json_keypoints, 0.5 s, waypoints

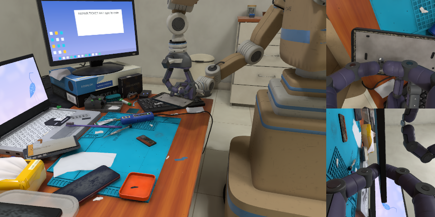R 488 81 99, 42 91 4, 7 -7 100, 0, tips 0 -7 145, 0 8 146. L 455 135 132, -4 -3 -100, 96 -28 -3, 3, tips 0 10 130, 0 -9 131. Camera 298 945 421, 24 -89 -39, -97 -26 0
{"right": {"points": [437.7, -27.7, 95.1, 487.4, 81.8, 89.4, 488.8, 80.4, 109.3], "thumb": [0.0, -6.7, 145.1], "index": [0.0, 7.5, 145.6]}, "left": {"points": [459.7, 138.3, 251.5, 465.4, 131.9, 131.3, 443.8, 138.3, 132.0], "thumb": [0.0, 10.5, 129.8], "index": [0.0, -8.7, 130.7]}}

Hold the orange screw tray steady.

{"right": {"points": [438.5, -28.1, 94.9, 488.2, 81.5, 88.6, 489.7, 79.9, 109.8], "thumb": [0.0, 18.3, 130.0], "index": [0.0, -28.7, 120.5]}, "left": {"points": [477.2, 189.7, 258.0, 481.6, 183.6, 137.8, 462.4, 189.3, 138.5], "thumb": [0.0, 6.8, 127.8], "index": [0.0, -4.0, 128.3]}}
